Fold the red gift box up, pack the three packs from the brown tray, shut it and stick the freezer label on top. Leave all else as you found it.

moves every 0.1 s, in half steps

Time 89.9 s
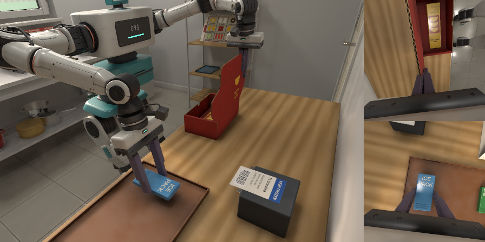C530 R477611360518598489448500415057e395527388 L560583476506599512414499551002e529513538

R513424542494452499500e483472504
R517456561492428500500
R518476572492418500500
R520482574492416498500
R522482573492416498500
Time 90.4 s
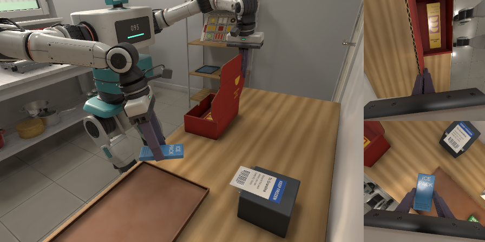C530 R481599376524597495509493401057e391523388 L560583476506599512414499551002e529513538

R520484572492416498500
R522482575492418498500e514490501
R526482582492420498500e526486502
R540484595494430499500e547486502
R553488609496444499500e569484505
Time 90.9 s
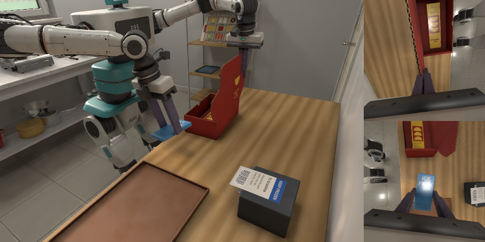C530 R489594398525597507574486434057e397521389 L560583476507599512414499551002e529513538

R564490613496466499500e581476512
R571492613e590478519
R573492611500498498500e594476528
R576494610e598478537
R576494610e600482545
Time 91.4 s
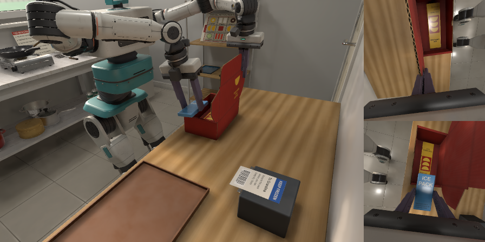C530 R508592429524597509583484447057e423514395 L560583476507599512414499551002e529513538

R574496609e597490551
R569508602e592498556
R562528590502500500500e584512556
R544558557503500503500e561530539
R523582524503500503500e537546517
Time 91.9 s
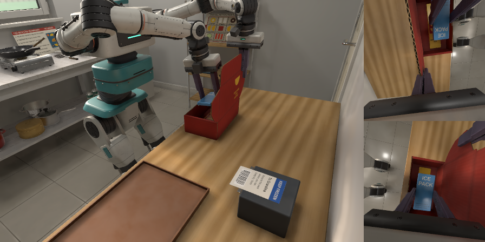C530 R525598454522597510583487447057e447516410 L560583476507599512414499551002e529513538

R508586502504500501500e520548503
R503574495502500500500e512540501
R503548497e508524502
R500526498500500500500
R498510498
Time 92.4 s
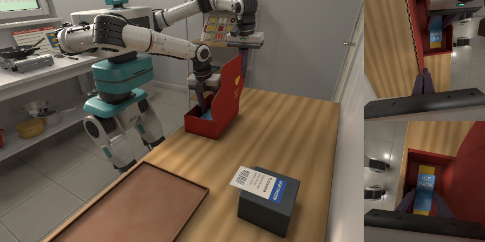C530 R526615454521597511584488446057e450525411 L560583476507599512414499551002e529513538

hold
hold
hold
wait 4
R502500498500500500512
hold
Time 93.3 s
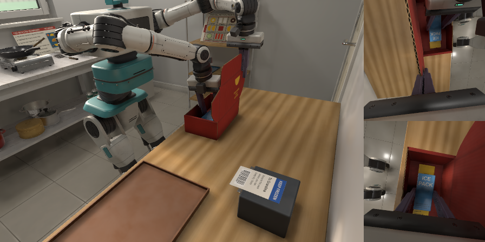C530 R526615454521597511584488446057e450525411 L560583476507599512414500551002e529513538

R500500500
hold
hold
hold
R498490500
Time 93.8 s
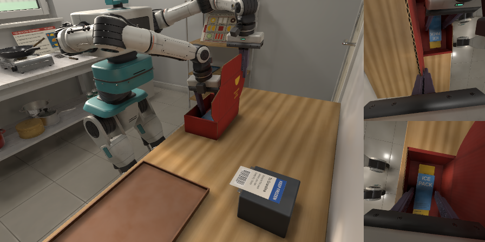C530 R526615454521597511584489446069e450525411 L560583476507599512414500551002e529513538

R494470499
R489442495500500500520
R480414489
R462416459
R439450418
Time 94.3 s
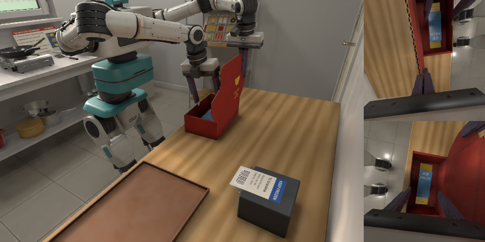C530 R519597447521597511584488446089e443517406 L560583476507599512414500551002e529513538

R421480386e396496435
R415492376e388502442
R414496376e388508452
R416496374500502502500
R418500373502508500500
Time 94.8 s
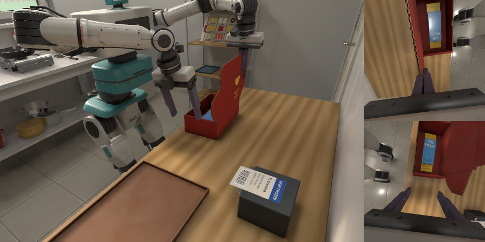C530 R497595414522597511583488445089e413518391 L560583476507599512414500551002e529513538

R422504374502518498500
R426508374503532497500
R430512373503544495500e408522498
R435514372506552493500e417520504
R437516373506556491500
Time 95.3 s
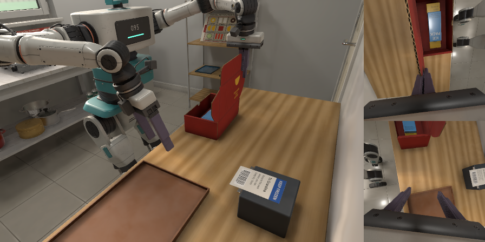C530 R478597379531595507556487418089e386525389 L560583476507599512414500551002e529513538

R437518373507558489500
R439518373507560489500
R439516373506560491500
R439516373506560491500
R439518373507560489500
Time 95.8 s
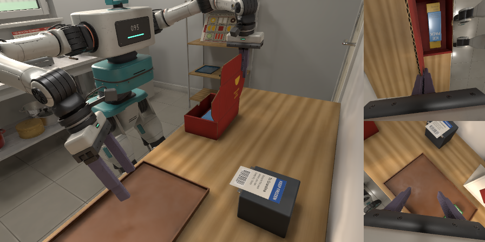C530 R461602345540591493503491400089e373532391 L560583476507599512414500551002e529513538

R439518373507560489500e495504503
R438516375504558491500e509496498
R440514376504558491500e522498493
R449512392504550493500e531504491
R464510422503536495500
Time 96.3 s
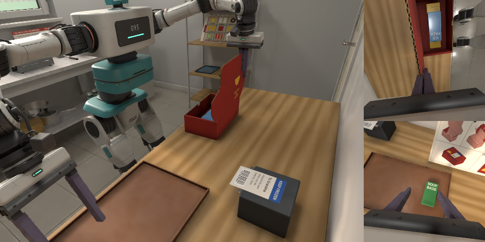C530 R445606313540589478454499411089e376533390 L560583476507599512414500551002e529513538

R482506455501522496500
R494502480
R501500494498502500500
R502500500
hold
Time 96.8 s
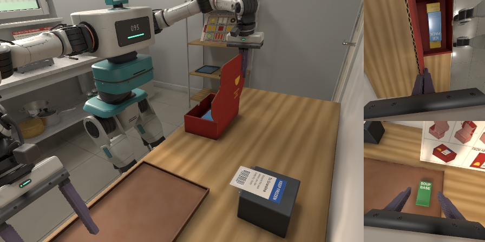C530 R444607309540588475448500415089e379534389 L560583476507599512414500551002e529513538

hold
hold
R502514498500502500500
R502532498500504500500
R500546498500504500500
R500550498
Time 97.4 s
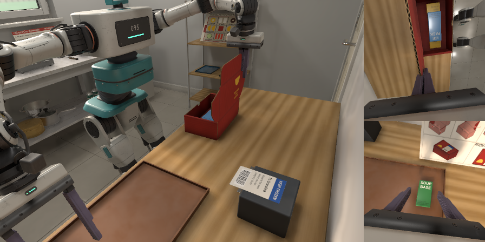C530 R444613309540588475446500416089e380535389 L560583476507599512414499551002e529513538

R500542498500502500500
R500528500
hold
R500502500
hold
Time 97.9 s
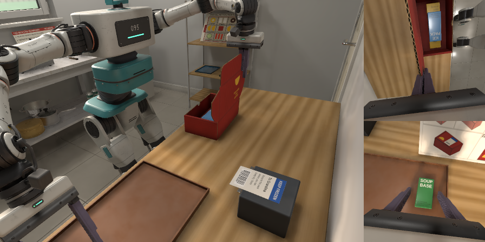C530 R444619309539588474445500416089e382537388 L560583476507599512414499551002e529513538

R500500500500500500460
R500500500500500500460
R500500500500500500460
R500500500500500500469
hold
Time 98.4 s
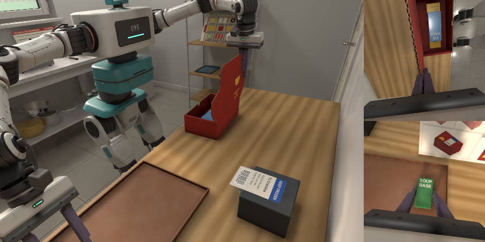C530 R444619309539588474445500416054e382537388 L560583476507599512414499551002e529513538

hold
hold
R498500500500500500492
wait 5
R500482500
R502458502500498500500
R509426516500492500500
R519408535498482500500
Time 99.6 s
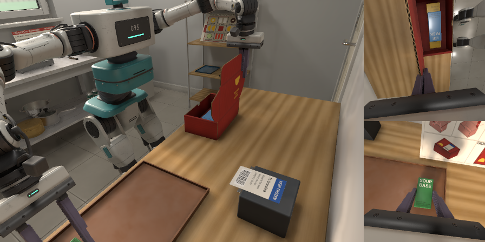C530 R445611310540588475447500415054e379535389 L560583476507599512414499551002e529513538

R538428574496462499500
R556460613494444499500
R564480632494434499500
R566484634494430499500
R565488636494430499500e500494502
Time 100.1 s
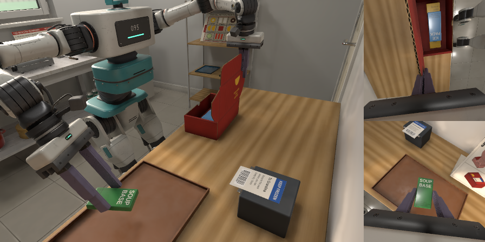C530 R459599338549587492494494400054e369534392 L560583476507599512414499551002e529513538

R567488636495430497500e509488498
R567486636495430497500
R567488638496430499500
R567486636496432499500
R568486634494434499500
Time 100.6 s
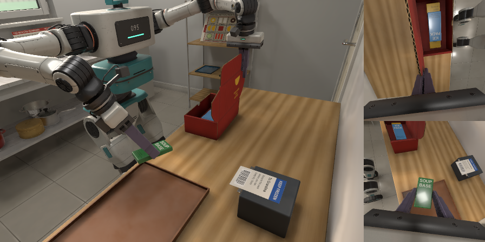C530 R477595375546587518555488417054e375531390 L560583476507599512414499551002e529513538

R566488632494440499500e569478487
R567490630496450499500e574476490
R570490625498466498500e575476495
R575492620498480498500
R578492618
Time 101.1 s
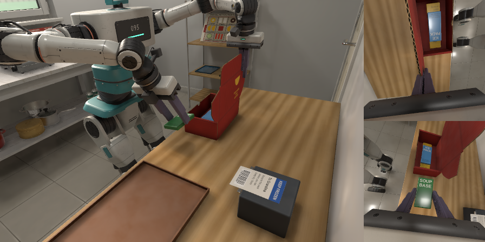C530 R495592410537587532583485446054e396524388 L560583476507599512414499551002e529513538

R578492616
R576494616e593476517
R577494614e599472527
R579496614e601476535
R574506607e601484544
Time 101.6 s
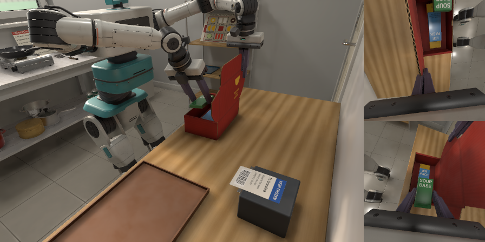C530 R516591442536588532583485447054e423518394 L560583476507599512414500551002e529513538

R558538579504502501500
R541568546505500503500
R523582517503500503500
R510576502502502502500
R503552497
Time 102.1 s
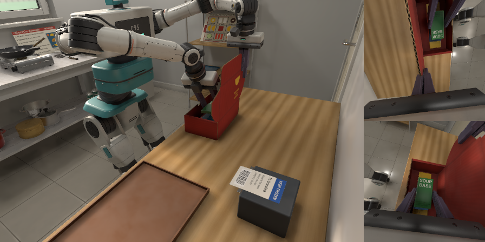C530 R526607455534588534584488447054e438525401 L560583476506599512414499551002e529513538

R501528496
R498512498500500500500
R498504498
hold
hold
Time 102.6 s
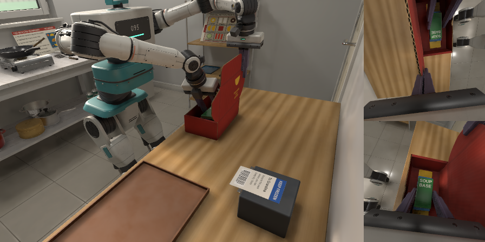C530 R526611454534588534584489447054e439527401 L560583476507599512414499551002e529513538

R500502498500500500512
hold
hold
R500500500
R500496502
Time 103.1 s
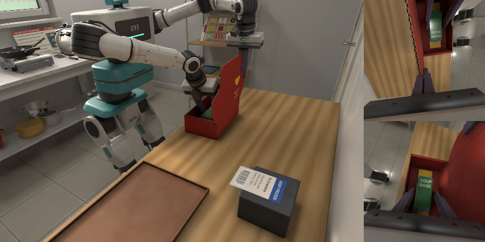C530 R526611454534588534584489447066e439528401 L560583476507599512414499551002e529513538

R496480499
R491460496500500500484
R482432488498500502500e475458492
R473414473495502505500e467446492
R466416451490502508500e463446493
